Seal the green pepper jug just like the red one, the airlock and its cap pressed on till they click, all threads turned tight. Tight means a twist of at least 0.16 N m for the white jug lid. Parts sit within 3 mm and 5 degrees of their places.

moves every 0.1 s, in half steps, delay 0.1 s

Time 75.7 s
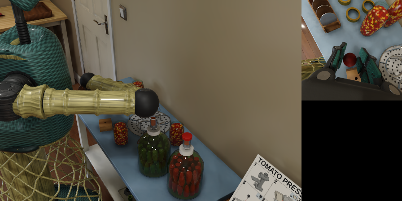C534 R429752633512587547596501473039e493674511

R563430447494524503500
R563430447496526502500
R565432445494526500500
R565432445494528500500e486448430
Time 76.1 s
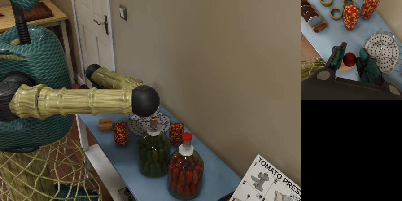C534 R444737622519589541589502455039e491660494

R565432445497528500500
R565434443497528500500
R566438438497530500500
R567448437499530499500
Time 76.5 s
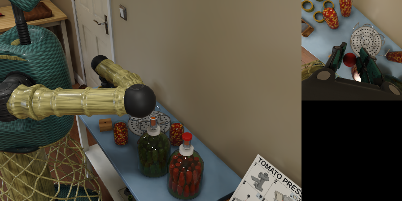C534 R458722609527590535578501438039e487650478

R568458430497530497500
R564468420499530499500e466480419
R558476412500528497500e462492412
R554478408500528497500e456488415
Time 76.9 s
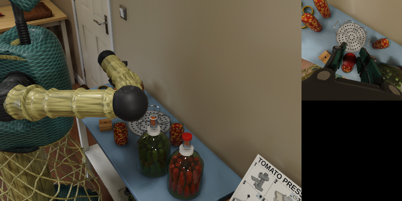C534 R472714593534590527562500422039e479645459

R551474408498528496500e453484418
R549472409498528496500
R549470409500526497500
R548470408501526496500
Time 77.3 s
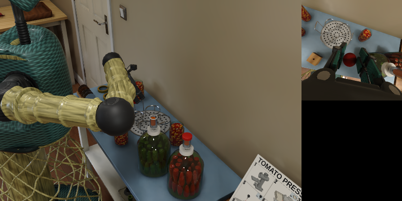C534 R484708573542589520545499411039e468642440

R548468408501524496500
R548468408501522496500e438496428
R547470409501522496500e440502433
R547474412500520494500e443502441
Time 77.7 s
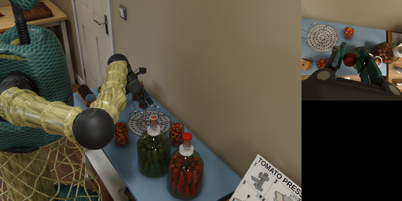C534 R494701553547587514528500404039e455641424

R543478419500516494500e446502449
R531490441500510497500e461506463
R519502465501506499500
R508506486500504500500
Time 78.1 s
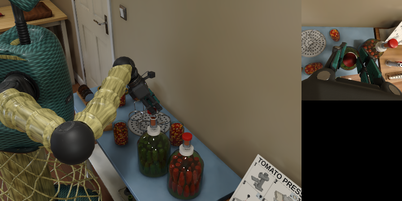C534 R502698537550586509519500402039e446642415

R503502497
hold
hold
R499498504499500504500
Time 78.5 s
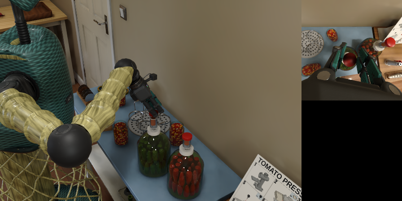C534 R503698536550586509517500402039e445642414

R497496506496502513500
R495496509492504523500
R495496511490504531500
R493496513488504536500
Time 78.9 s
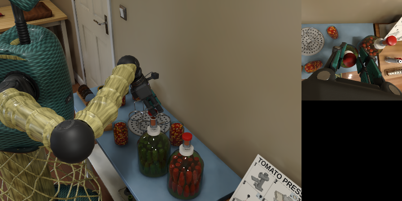C534 R502698537540592504516498401039e450638420

R492498512489504539500
R492502512487506540500e541494544
R493504510486506542500
R495506509486506542500
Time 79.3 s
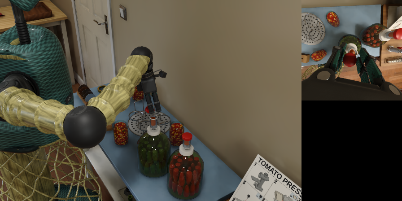C534 R500697539512599494513493401039e458636430

R495506509487506540500
R493508507487506540500
R495510506487504540500
R495510506487504540500e531486551
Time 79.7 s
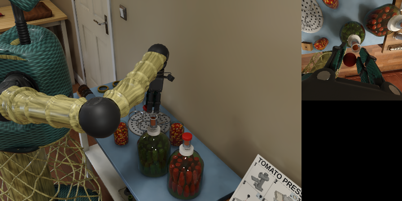C534 R499699541481597485512487402039e466636440

R495510509487506540500e525460559
R495508509487506537500e522456562
R495510506488504533500e522468556
R497508503491502524500e516478542
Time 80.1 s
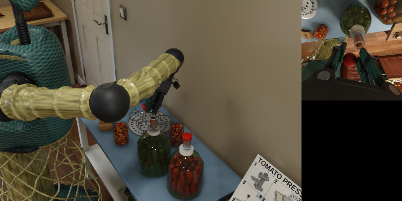C534 R498701542453585477513481403039e471629452

R497506503493502516500e510482531
hold
hold
hold
